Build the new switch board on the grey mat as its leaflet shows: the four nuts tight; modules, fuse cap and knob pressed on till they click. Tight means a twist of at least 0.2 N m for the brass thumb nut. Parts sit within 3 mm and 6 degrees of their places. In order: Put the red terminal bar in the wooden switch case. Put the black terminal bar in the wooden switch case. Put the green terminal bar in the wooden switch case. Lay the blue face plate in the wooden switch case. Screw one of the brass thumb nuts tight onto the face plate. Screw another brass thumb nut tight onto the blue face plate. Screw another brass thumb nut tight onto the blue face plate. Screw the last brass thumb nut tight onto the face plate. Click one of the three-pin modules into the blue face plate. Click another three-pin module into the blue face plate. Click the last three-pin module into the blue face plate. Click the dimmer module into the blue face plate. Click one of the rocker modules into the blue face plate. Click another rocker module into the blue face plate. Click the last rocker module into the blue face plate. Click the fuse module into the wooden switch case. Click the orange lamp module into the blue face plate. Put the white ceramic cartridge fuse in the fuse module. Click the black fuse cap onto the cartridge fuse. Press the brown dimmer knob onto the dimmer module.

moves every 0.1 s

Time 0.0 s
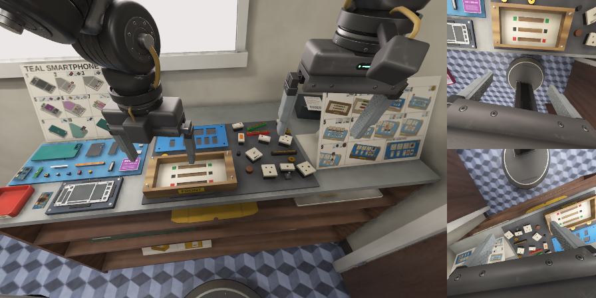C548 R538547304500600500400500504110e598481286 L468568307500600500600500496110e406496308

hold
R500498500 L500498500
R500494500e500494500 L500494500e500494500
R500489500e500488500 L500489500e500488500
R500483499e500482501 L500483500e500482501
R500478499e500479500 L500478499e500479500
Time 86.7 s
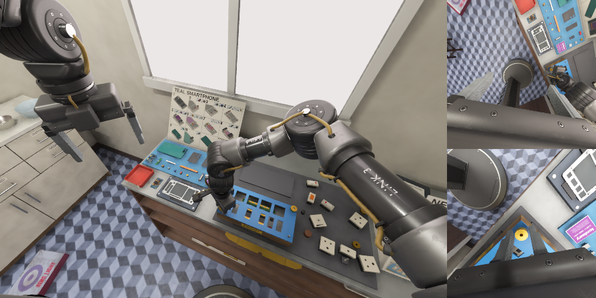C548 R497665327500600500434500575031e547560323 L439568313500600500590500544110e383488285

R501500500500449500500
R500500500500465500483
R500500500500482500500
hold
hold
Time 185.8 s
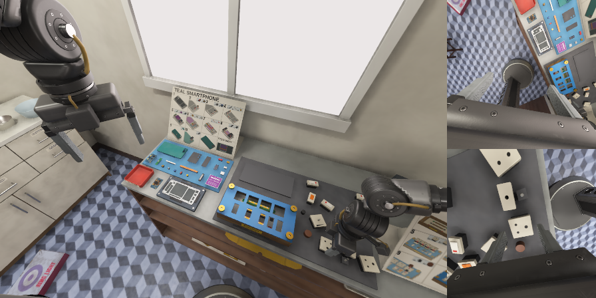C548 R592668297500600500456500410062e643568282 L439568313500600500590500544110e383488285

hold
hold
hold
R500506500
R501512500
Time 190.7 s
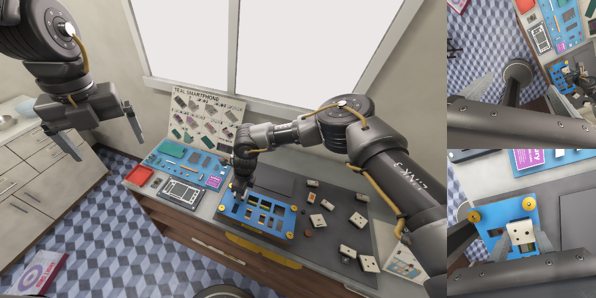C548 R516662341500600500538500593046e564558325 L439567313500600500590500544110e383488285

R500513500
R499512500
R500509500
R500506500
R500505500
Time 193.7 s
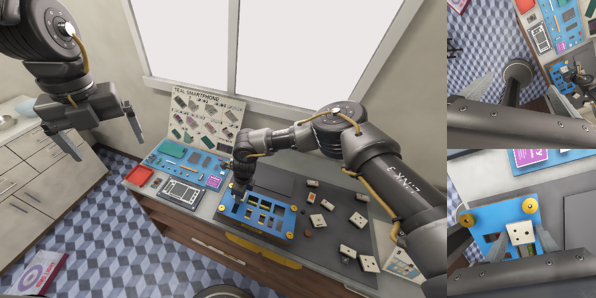C548 R516666341500600500538500593056e563562324 L439567313500600500590500544110e383488285

R501483500
R505467499
R511458497500502500505
R527462495500504500500
R543476491500506500500
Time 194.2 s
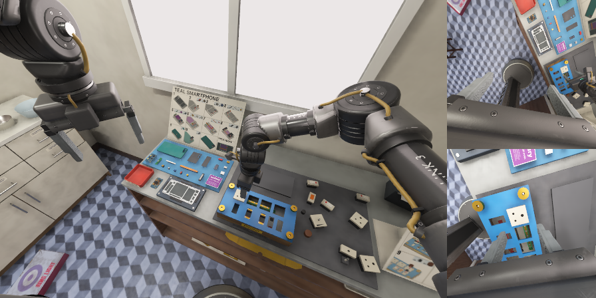C548 R524651340500600500541499591061e571551325 L439567313500600500590500544110e384488285

R561493489500508500500e557489491
R570506487499509500500e563497487
R574513486499510500500e565503482
R574514485499510500500e565507477
R573514485500510500500e562505473
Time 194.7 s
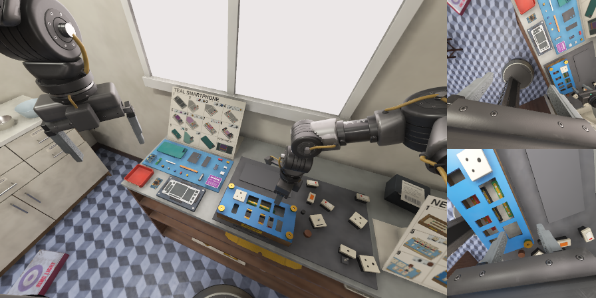C548 R557654334500600500555500584061e601550318 L439568313500600500590500544110e383488285

R574514485500510500500
R573514486500510500500
R574514486500510500500e556515458
R575514486500510500500e553515454
R575514485500510500500e546510455
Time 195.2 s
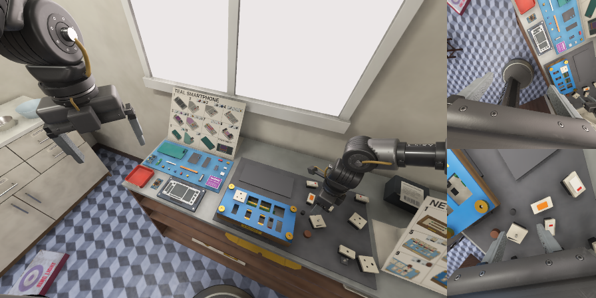C548 R594662327500600500568500573061e630556300 L439569313500600500590500544110e383489285

R574513486500510500500e540508455
R572513485500510500500e535511455
R566511487500509500500
R560511488500508499500
R544508492500506499500
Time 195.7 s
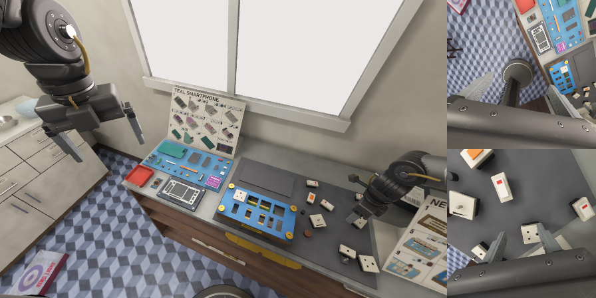C548 R626667322500600500578500562061e645559280 L439568313500600500590500544110e383488285

R527505495500504499500
R512502498
hold
hold
hold
hold
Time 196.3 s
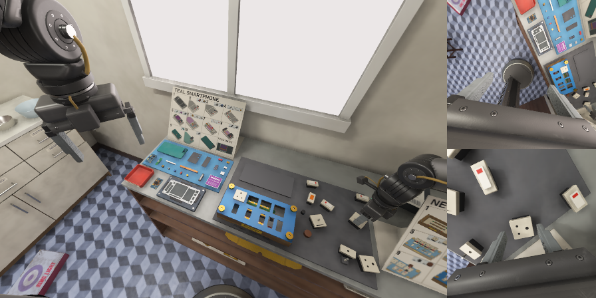C548 R632668321500600500580500560061e648559277 L439568313500600500590500544110e383488285

R501506499
R502512499
R501515498
R500514500
R500509500
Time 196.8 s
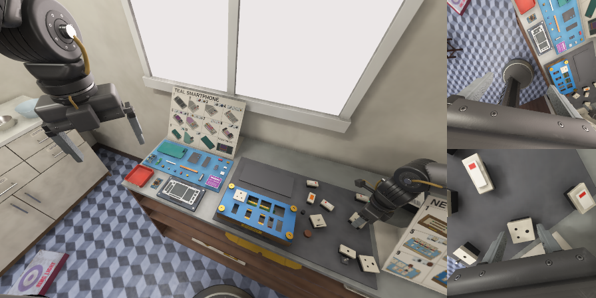C548 R632673320500600499580500560061e646562278 L439568313500600500590500544110e383488285

hold
hold
R500500499501500500477
hold
hold
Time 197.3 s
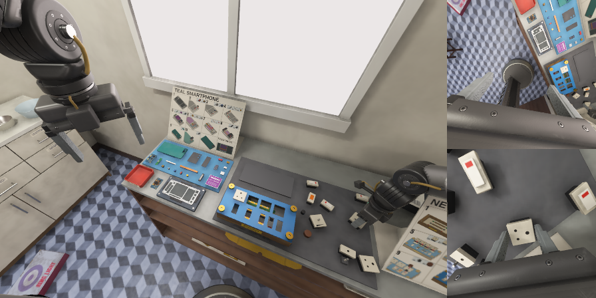C548 R632674320500600500580499560047e647562278 L439568313500600500590500544110e383488285

hold
hold
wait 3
R500492500
R498483500
R492468502500499500500
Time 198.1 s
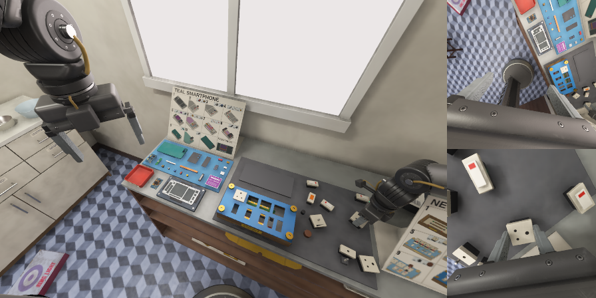C548 R632671320500600501580499560046e647561277 L439568313500600500590500544110e383488285

R482460503499497500500
R464462506499495500500
R447473509499492500500e487487524
R434485512500490500500e478493536
R428491513500489500500e470496544
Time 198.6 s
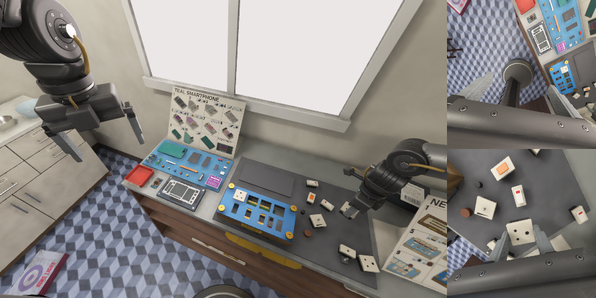C548 R613657323500600500573499568046e644554284 L439568313500600500590500544110e383488285

R426494512500489500500
R426494512499489500500
R427494512499489501500
R425495512500488501500
R426495511500488501500
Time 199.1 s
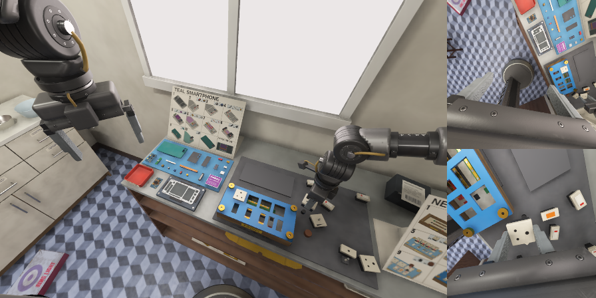C548 R576653329500600500559500581046e623553306 L439567313500600500590500544110e383488285

R425495512500489500500e439499539
R427495512500489500500e436498535
R427494512501489500500
R433495511501490501500
R443497510500492501500
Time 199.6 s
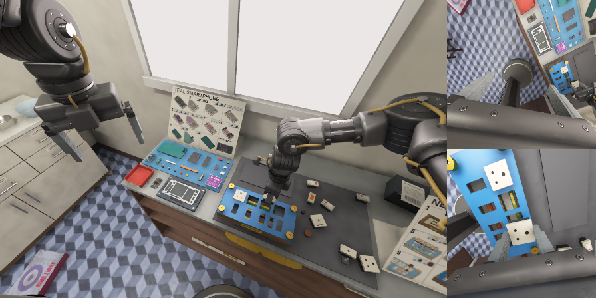C548 R541651334500600500543500590046e593554321 L439567313500600500590500544110e384488285

R461509506500494500500
R476520504500496500500
R491525502
R498521501
R500512500
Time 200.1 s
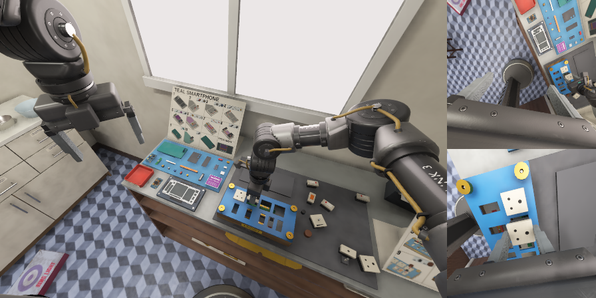C548 R529658336500600499538500593046e580560323 L439567313500600500590500544110e384488285

hold
R500500499
hold
hold
R500503500
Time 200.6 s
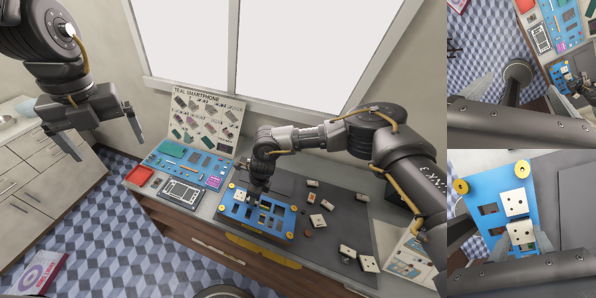C548 R529660336500600500538500593046e580561323 L439567313500600500590500544110e384488285

R500507500
R500511500
R500512500
R500511500
R500509500
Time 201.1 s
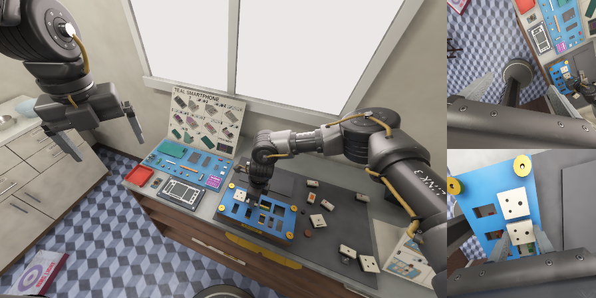C548 R529665336500600500538500593046e579565323 L439567313500600500590500544110e383488285

R500508500
R500506500
hold
hold
hold
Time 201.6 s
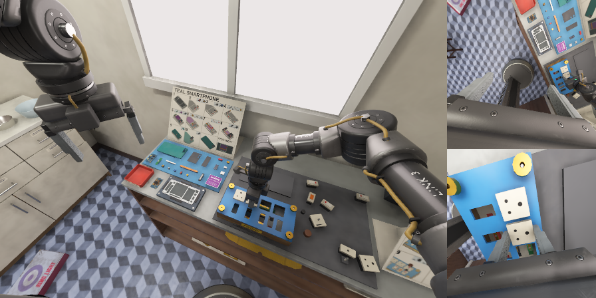C548 R529667336500600500538500593046e579566323 L439567313500600500590500544110e383488285

R500502500
R500500500
hold
hold
hold
R500500500500500500514
